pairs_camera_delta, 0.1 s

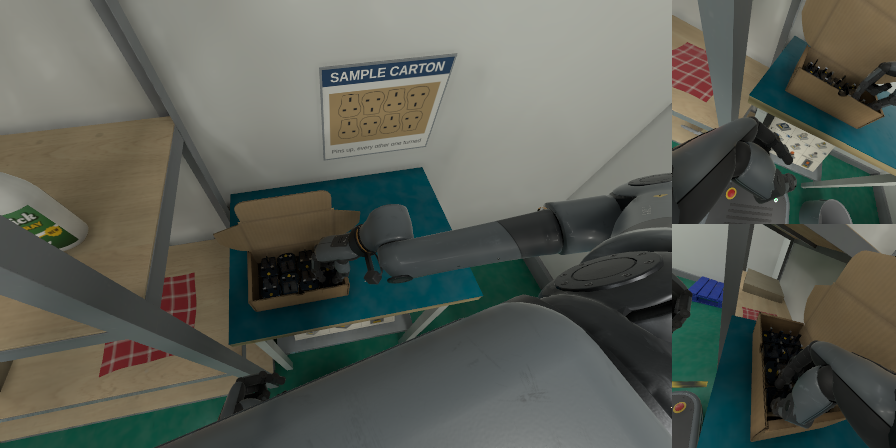R -15 121 675, -5 69 72, -94 -28 19, 5, tips 17 31 124, 25 61 125, 6 44 71, -13 40 64. L -112 334 585, 80 10 59, 53 34 -78, 4, tips 17 -32 123, 25 -61 125, 6 -44 75, -13 -40 67. Base. Head -21 57. Camera 1492, 0 -54 -84

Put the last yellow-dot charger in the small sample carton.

R: position x=+0 y=+0 z=+0 grip=-1 thumb thumb_x=-1 thumb_y=+1 thumb_z=+0 index index_x=+0 index_y=+0 index_z=+0 middle middle_x=+0 middle_y=+0 middle_z=+3 ring ring_x=+0 ring_y=+0 ring_z=+2 | L: position x=+0 y=+0 z=+0 grip=+1 thumb thumb_x=+0 thumb_y=+1 thumb_z=+1 index index_x=+0 index_y=+0 index_z=+0 middle middle_x=+0 middle_y=+0 middle_z=+0 ring ring_x=+0 ring_y=+0 ring_z=+0 | head pan=+0.1 tilt=+0.0
